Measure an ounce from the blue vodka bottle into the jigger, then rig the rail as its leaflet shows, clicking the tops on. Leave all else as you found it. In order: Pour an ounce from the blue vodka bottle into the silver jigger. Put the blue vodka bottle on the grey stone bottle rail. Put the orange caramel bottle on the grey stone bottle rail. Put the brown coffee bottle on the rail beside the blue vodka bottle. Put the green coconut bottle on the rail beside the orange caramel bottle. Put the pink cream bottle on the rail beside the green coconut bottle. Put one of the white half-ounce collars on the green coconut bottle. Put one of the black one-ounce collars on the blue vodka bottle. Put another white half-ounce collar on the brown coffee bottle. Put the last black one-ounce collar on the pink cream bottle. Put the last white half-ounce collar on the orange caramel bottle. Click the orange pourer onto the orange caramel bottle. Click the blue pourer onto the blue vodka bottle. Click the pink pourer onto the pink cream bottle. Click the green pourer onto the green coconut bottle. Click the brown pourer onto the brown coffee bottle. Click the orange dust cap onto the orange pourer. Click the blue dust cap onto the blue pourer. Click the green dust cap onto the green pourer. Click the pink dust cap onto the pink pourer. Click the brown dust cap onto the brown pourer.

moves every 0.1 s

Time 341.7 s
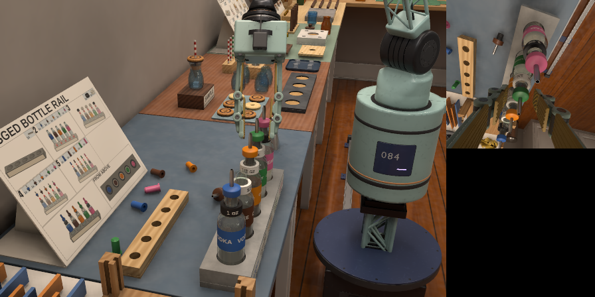C527 R520614506495585447600500491054e592460599

R501474510
R501467513
R501460512
R499458508502500500500
R494471501507502499500
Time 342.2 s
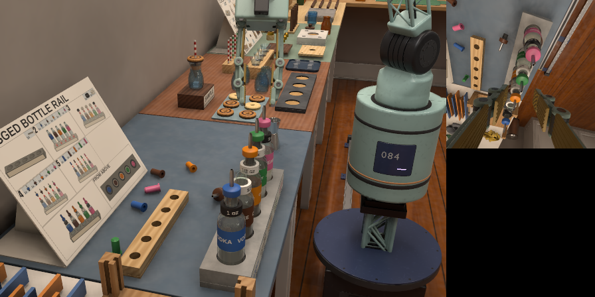C527 R520597511494585448600501490054e603454608

R488488496513504498500
R484500491516505497500
R481503489519506497500
R478505488521507497500
R475509487523507496500
